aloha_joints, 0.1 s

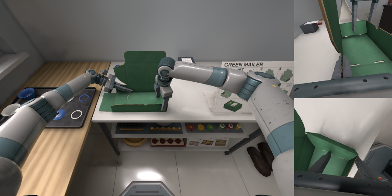R joints 74 26 -84 101 72 -90 -32, 599 -82 51, 6 1 -100, -96 -27 -6, 88. L joints 58 30 -66 54 -52 66 -90, 725 113 23, 1 -88 -47, -100 -1 0, 2. Torso joints 662. Base. Head 0 49. Camera 132 1 624, 66 0 -75, 0 -100 0
[1.010, 0.524, -1.149, 0.943, -0.912, 1.160, -1.574, 0.02, 1.292, 0.457, -1.469, 1.759, 1.259, -1.568, -0.555, 0.69, 0.662, 0.000, 0.000, 0.000, -0.001, 0.851]

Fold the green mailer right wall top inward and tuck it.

[1.002, 0.515, -1.149, 0.926, -0.913, 1.165, -1.591, 0.00, 1.320, 0.491, -1.533, 1.831, 1.241, -1.560, -0.927, 0.69, 0.661, 0.000, 0.000, 0.000, 0.002, 0.851]
